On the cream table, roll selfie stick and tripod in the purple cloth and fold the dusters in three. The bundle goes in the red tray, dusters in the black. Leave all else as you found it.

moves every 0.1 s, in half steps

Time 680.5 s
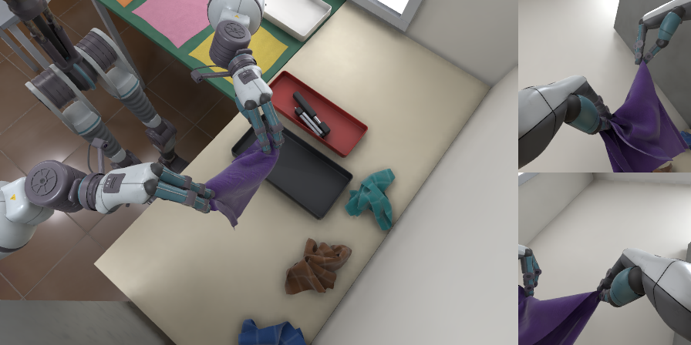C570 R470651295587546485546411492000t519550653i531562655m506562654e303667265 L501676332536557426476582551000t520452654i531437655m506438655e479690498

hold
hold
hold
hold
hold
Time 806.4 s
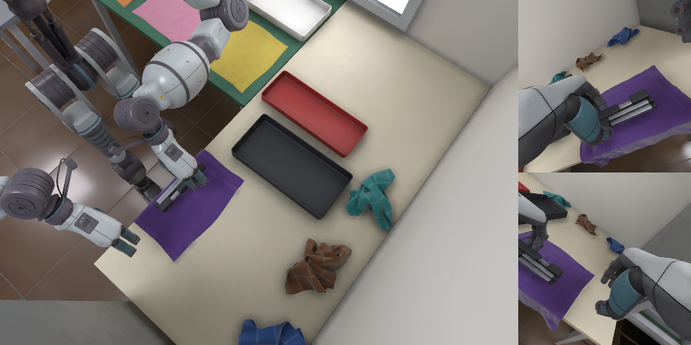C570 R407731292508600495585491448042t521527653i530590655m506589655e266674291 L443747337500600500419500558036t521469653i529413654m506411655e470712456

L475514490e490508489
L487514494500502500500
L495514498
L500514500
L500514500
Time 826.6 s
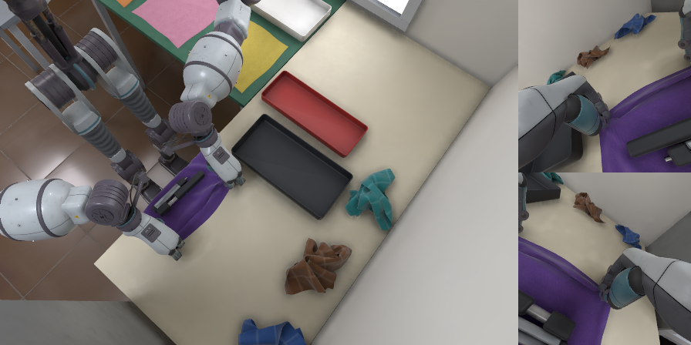C570 R434756292501600499577499436000t522554650i530567653m506567653e297706303 L472757339500600500423500564000t521445650i530433654m507434652e481701468

R503502497 L504504499m500503499
R507502495 L507504495
R512502492 L512504492
R517502488 L515504488t502488495
R517504483 L518504485
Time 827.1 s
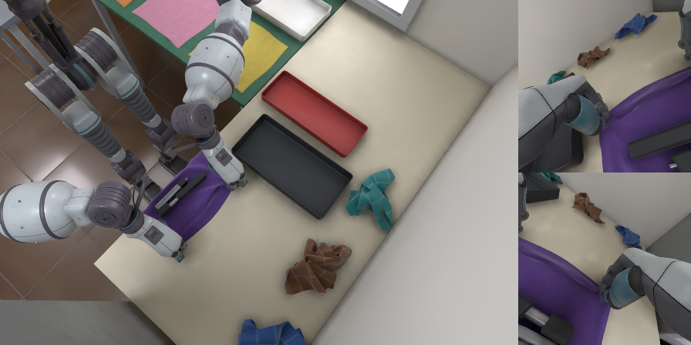C570 R436756291500600500577499436000t522554650i530567653m506567653e298707302 L473757338500600500423500564000t521445650i530433653m506435652e482701467

R517504483 L518504485
R516504486 L516504486
R517504488 L516504486
R517504488 L516504486
R516504486 L516504486e509494490
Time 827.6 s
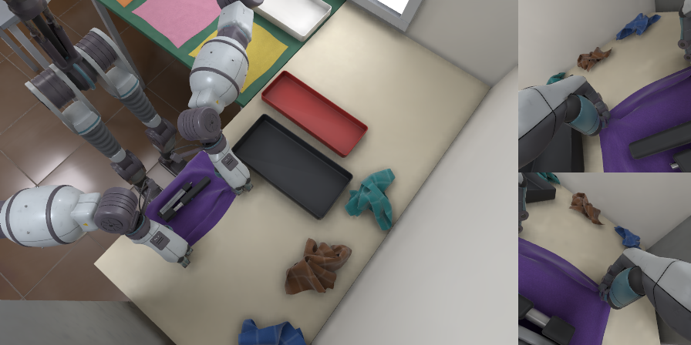C570 R440756287500600500577499436000t522554650i530566653m506567653e303707301 L478757334500600500423500564000t521445650i530433653m506436652e482701465

R516504486 L516504486
R516504486 L516504486
R516504486 L516504486
R516504486 L517504488
R516504486 L519504487
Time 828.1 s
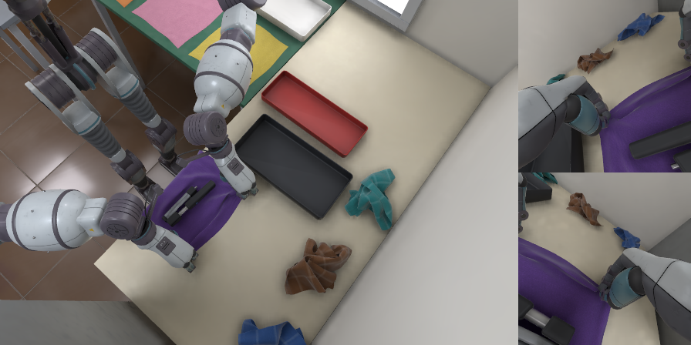C570 R444756284500600500577499437000t522554650i530566653m506567653e306708300 L482757331500600500423500564000t521445650i530433653m506436652e484700462

R516504486e516498490 L516504486
R516504486 L516504486
R516504486 L516504486
R516504486 L516504486
R518504485 L516504486
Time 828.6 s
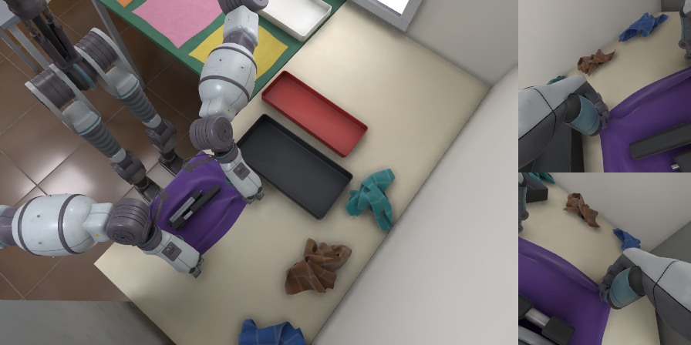C570 R447756281500600500577499437000t522554650i530566653m506567653e310708298 L485757328500600500423500564000t521445650i530433653m506436652e485700459

R518504485 L516504486
R516504486 L516504486
R513504489 L515504488
R509504490 L512504492
R506504494
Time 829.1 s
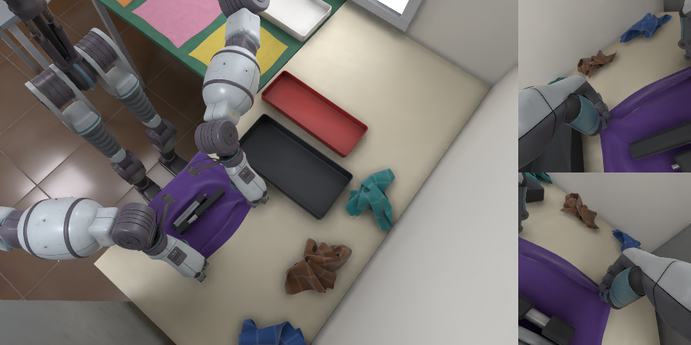C570 R451756278500600500577499437000t522554650i530566653m506567653e314708298 L489757325500600500423500564000t521445650i530433653m506436652e485699457

hold
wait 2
R500502500 L500502500
R500500500 L500500500
R500498500 L500498500i499511496
R500494500 L500494500e506492500
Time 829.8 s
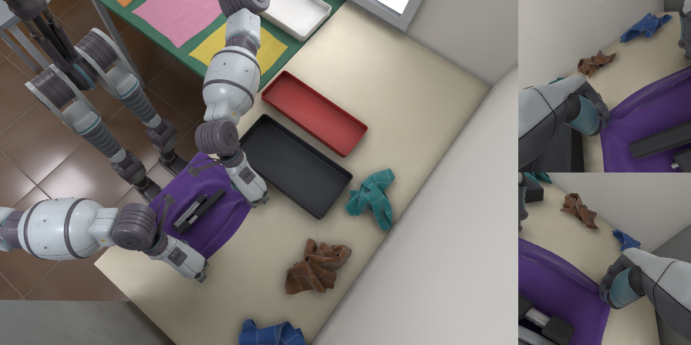C570 R451756278500600500577499437000t522554650i530566653m506567653e314708298 L489757325500600500423500564000t521445650i530433654m506436652e486699457

R499492503 L498490501e508492499
R499490503 L498490501
R497494503 L496494501t503488495
R498490501 L498492501t501507503i501500501m499497503
R498490501 L498490501t501504503i501503501m499500503
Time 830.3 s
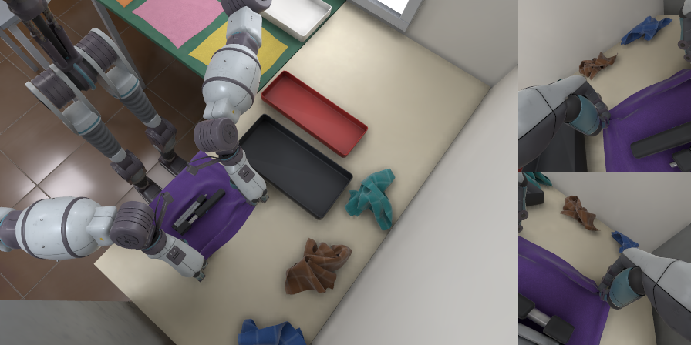C570 R451753278500600499577499436000t522554650i530566653m506567653e314708297 L489754325500600500423500564000t521448652i530432655m506434654e487698457

R498492501 L497494503i501504501m500502502
R498492501 L499492503t501498501i500507499m500505500
R498492501 L499492503t501495500m500505499
L498494501t501499500i499501499m500499500
hold
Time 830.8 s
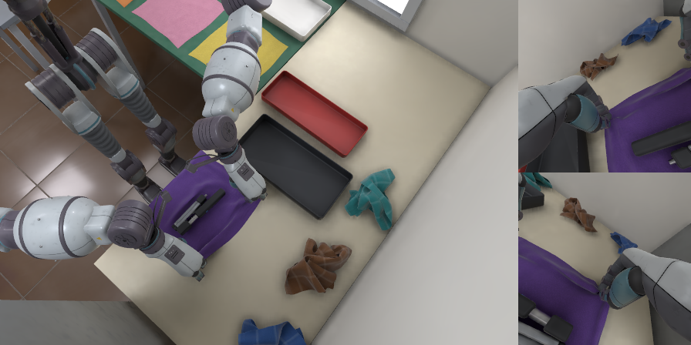C570 R450752278500600499577499437000t522554650i530566653m506567653e314707297 L488753326500600500423500563000t521450654i530435656m506438655e487698457

hold
R500500500 L500500500t501498499i500502499
hold
Lt501498499m500500499
Lt501497499i500503499m500501499
hold
Lt501496499i500504499
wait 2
Lt501497500i500503499
hold
Lt501498499
Lt501498499i499502499
hold
Lt501497499i500503499
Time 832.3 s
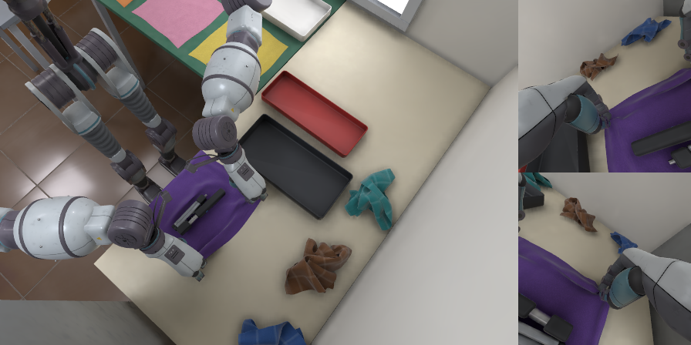C570 R450752278500600500577499436000t522554650i530566653m506567653e314707297 L488752326500600500423500564000t521449653i530434655m506436654e487698457

hold
Li500503499
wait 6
Lt500498499
hold
hold
Lt501497499
hold
Lt501498499i500501499m500499500
L499498498t501500500i500500499
L499498496499500498500t500506500i500495500m500494500
L497498497t500504500i500498500m500497500
L495502498t500506500i500496500m500495500
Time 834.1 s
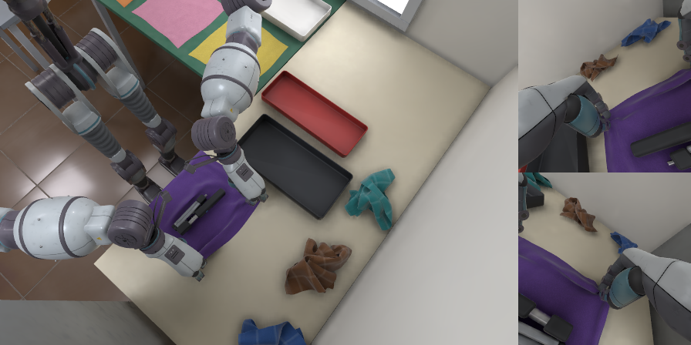C570 R450752278500600500577499436000t522554650i530566653m506567653e314707297 L488752325501600500423501564001t521453653i530431655m506432654e487698457

L495502498t501503501i500498500
L495502498t501505501i500495500m500494501
L495502498499500498500t501501501i500498500m500498501
L495502498t500504500i500496500m500496500
L495502498t500500499i499500500m500499500
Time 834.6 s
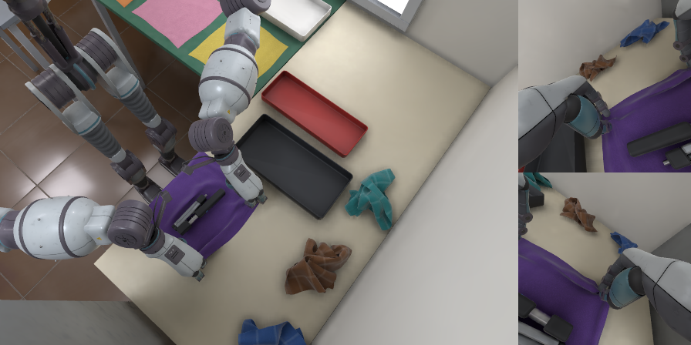C570 R450752278500600500577499436000t522554650i530566653m506567653e314707297 L487753324502600499423502564010t521457654i530427655m506427655e486699456

L497502497497500499500t500503500i500497500m500496500
L497502497t500501500i500499500m500499500
L497504497t500504500i500496500m500496500
L497504497t500507500i500493500m500494500
L497510499t500510500i500490500m500491500
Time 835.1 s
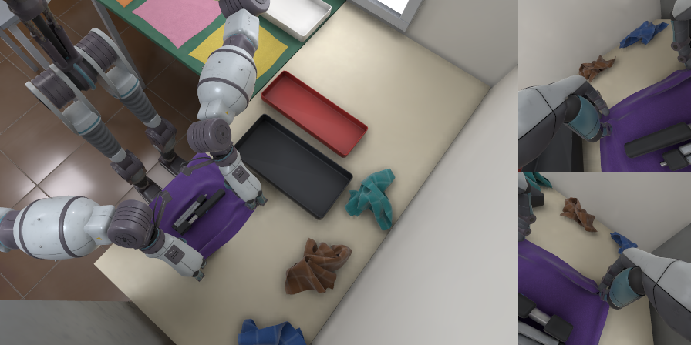C570 R450752278500600500577499436000t522554650i530566653m506567653e314707297 L486754324502600498423503564023t521463653i530420655m506420655e485700456

L498512501i500493500
L498512501
L500510500
L500512500
L500512500
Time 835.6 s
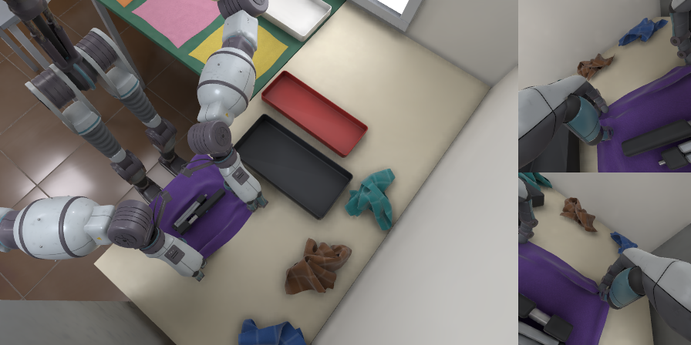C570 R450752278500600500577499436000t522554650i530566653m506567653e314707297 L485757324502600498423503564034t521469653i530415655m506415655e484700456

L500510500
L500508500
hold
hold
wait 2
Lt501499501i500501500m500501500
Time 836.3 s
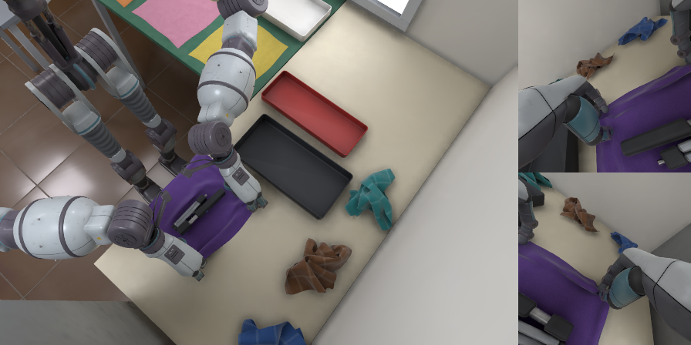C570 R450752278500600500577499436000t522554650i530566653m506567653e314707297 L485757324501600498423502564033t521469653i530415655m506415655e484701456

L499508503t501496500i500502500
L497508503t501489498i500507499m500504499
L497508503t502482495i500512497m500507498
L499508503t502480495i500513497m500507498
L499504503t502485496i500509497m500505498
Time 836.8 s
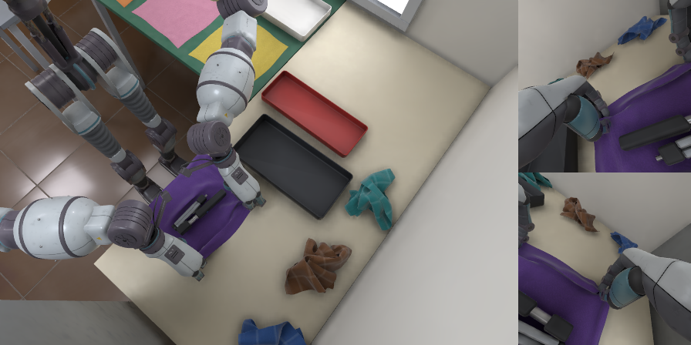C570 R450752278500600500577499436000t522554650i530566653m506567653e314707297 L485758324502600498423503564004t523450649i530429652m506423652e484701456

L497502503m500504499
L495500504t500495499i500504499m500504500
L497500503t500495499
L497500503t500495499i500506499m500503500
L497502503t501494498i499507498m500503499
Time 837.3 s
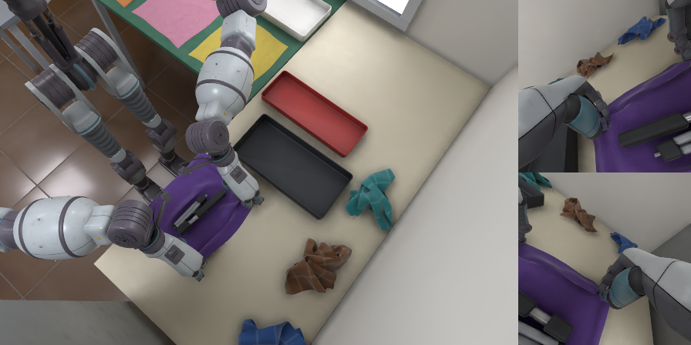C570 R450751278500600499577499436000t522554650i530566653m506567653e314707297 L484758325502600498423503564000t523447649i530429652m506428652e483701457

L497502503t501493498i499508498m500503500
L495502504t501492498
Li500509497m500502500
L497502503t501491497m500502500
L497502503t501490497i500510497m500502500
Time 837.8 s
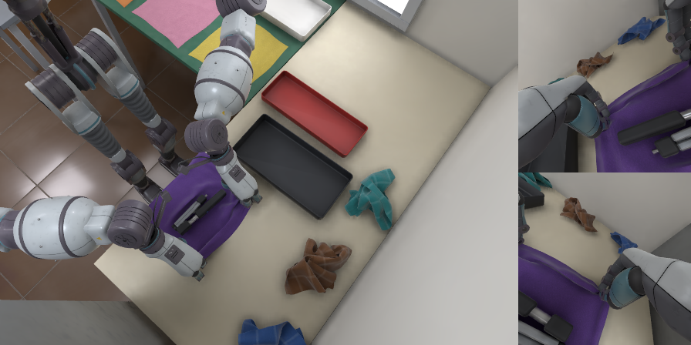C570 R450752278500600500577499436000t522554650i530566653m506567653e314707297 L483758326502600498423503563000t522447650i530429653m506431652e483701458

L495502504m500502500
Li500511497
L497504503t501489496i500512496m500502499
L497504503m500502499
Lm500502499
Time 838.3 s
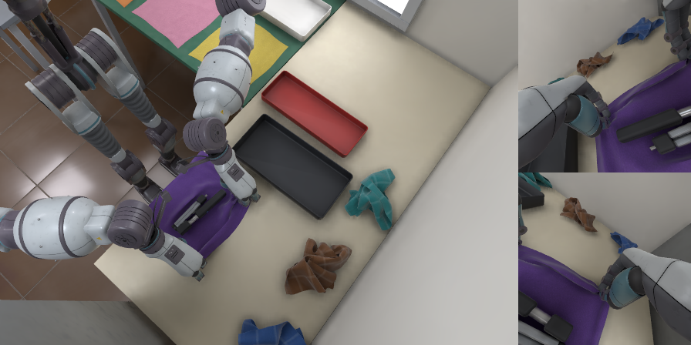C570 R450752278500600500577499436000t522554650i530566653m506567653e314707297 L482757326502600498423503564000t522447650i530430653m506433652e483702459

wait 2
R500498500 L501502502
R500494500 L501498502e508494497
R500494500 L501494502
R498496501 L500492500
R497498503 L498490501
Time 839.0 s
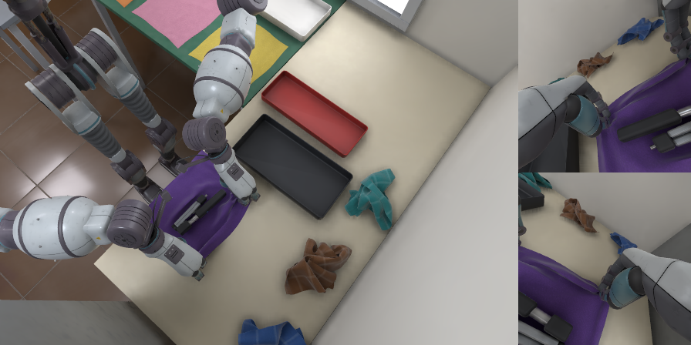C570 R450751278500600499577499436000t522554650i530566653m506567653e313707296 L482757327502600498423503563000t522447650i530430653m506434651e484701459

R495498504 L498490501i499511496
R497496503 L498488501t502489496
R497496503 L498490501
L498490501i499511496m501501500
R497498503 L501490502
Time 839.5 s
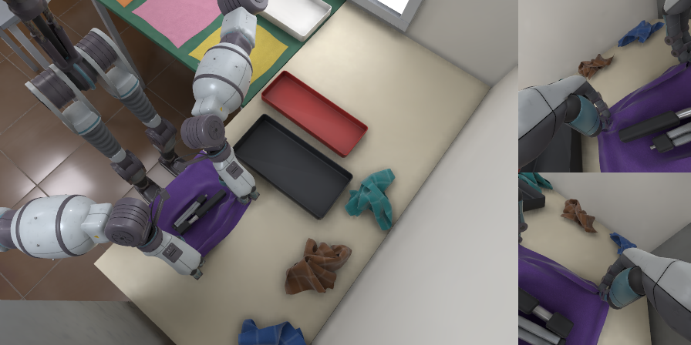C570 R449750279500600499577499436000t522554650i530566653m506567653e313707296 L482754327502600498423503564000t521446650i530430653m506434651e484700458

R495496504 L499490503t502488495i499512496m500501500
R493494505 L497488503
R494492506 L495490504m500501500
R492490507 L496490506
R493488509 L496490506m500501500
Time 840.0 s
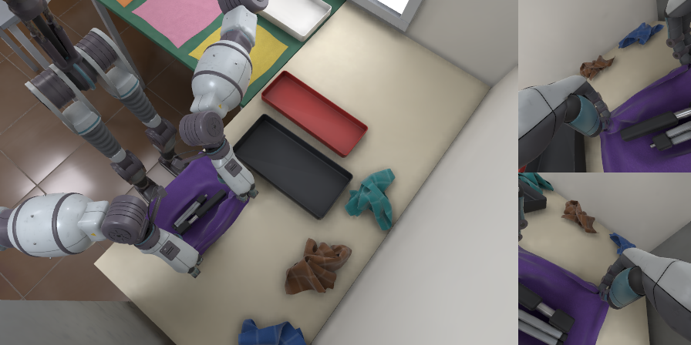C570 R448748280500600499577499436000t522554650i530566653m506567653e311707296 L481751328502600498423503564000t521447650i530431654m506435652e485700459

R493488509 L496490506
R494492506 L495492504m500501500
R495494504 L497494503i500512496
L498496501
R498498501 Lt503487495
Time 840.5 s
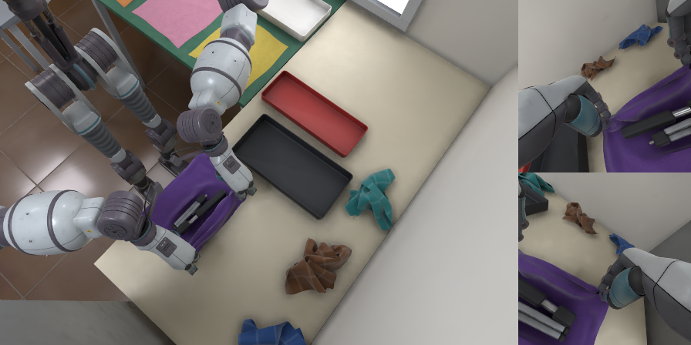C570 R447746282500600499577499436000t522554650i530566653m506567653e310706296 L480749329502600498423503564000t521446650i530431654m506435652e485700460

Li499512495m500501499
hold
hold
hold
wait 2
R497498503 L498498501
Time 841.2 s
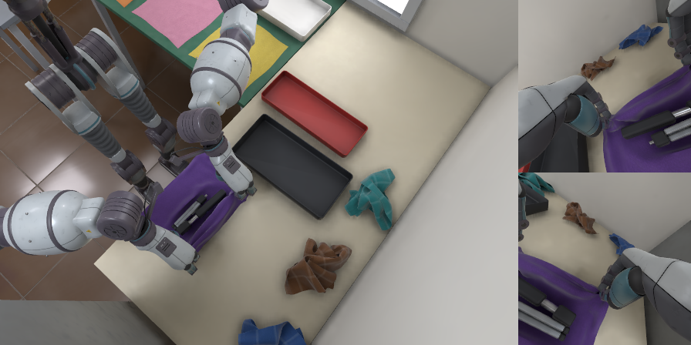C570 R446746282500600500577499436000t522554650i530566653m506567653e310706296 L480749329502600498423503564000t520446650i530432654m506435651e485700460

R494494506 L495496504
R490490508 L494492506
R486488509 L493488509503500501500
R485486512 L493488509
R485484512 L492488507
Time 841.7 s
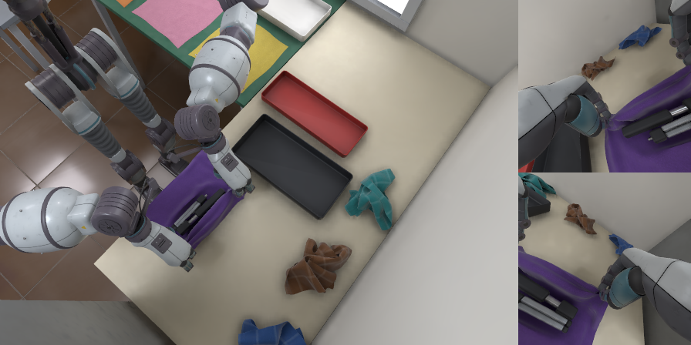C570 R444743284501600499577499436000t522554650i530566653m506567653e308706296 L479747330502600499423502564000t520446650i530432654m506435651e485699460

R485484512 L490488508501500502500
R485486512 L490488508e507492502
R485488512 L491490510503500501500
R485492512 L491492510503500501500
R486494514 L491494510
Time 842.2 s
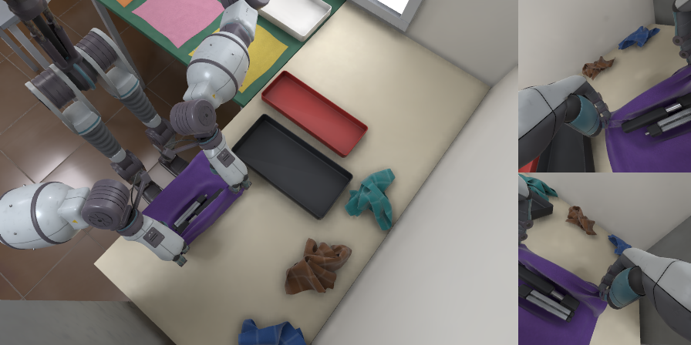C570 R440740287501600499577499436000t522554650i530566653m506567653e304705297 L476744332501600500423500564000t520446650i530432654m506435652e486698461

R483496512 L491496510m500502500
R483496512 L493498509
R483496512 L491498510
R486498514 L491498510
R486498514 L491498510
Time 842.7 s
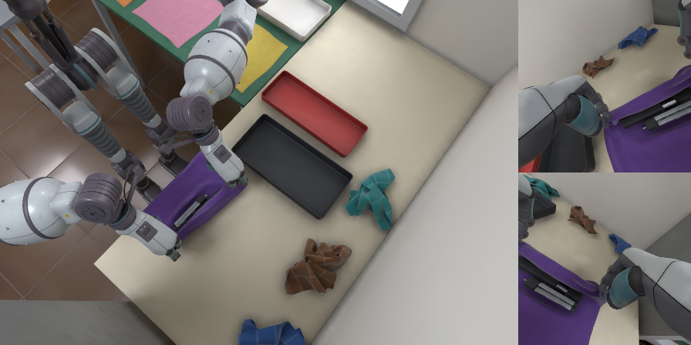C570 R436739290500600499577499436000t522554650i530567653m506567653e300704297 L474743334500600500423500564000t520444650i530435652m506435652e485699463

R486498514 L490500508t503489496
R485498512 L488500508
R485500512 L488500508t502506503i500498502m500499502
R485502512 L491502510t502504503i500500502m500501502
R483506512e484494502 L489506510i500502501
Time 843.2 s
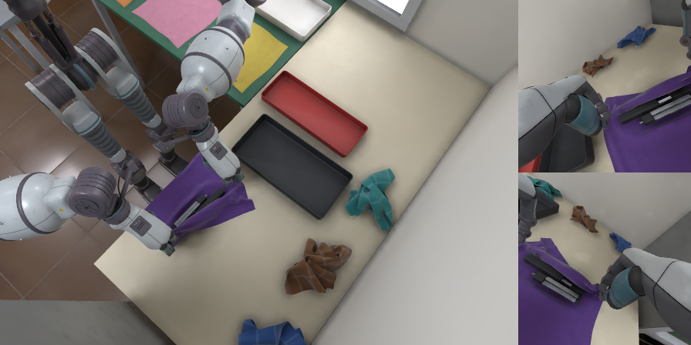C570 R432739293501600500577499436000t522554650i530566653m506567653e297703299 L471743337500600500423500564000t520447651i530433654m506435654e485699464

R483510512e484494502 L489508510t502497499i500504498m500501499
R483514512e482496504 L487508511t502487496i499509496m500504498
R489510510e489498506 L492506507t502493498i499505498m500502499
Lt501499500i500502500m500501500
hold
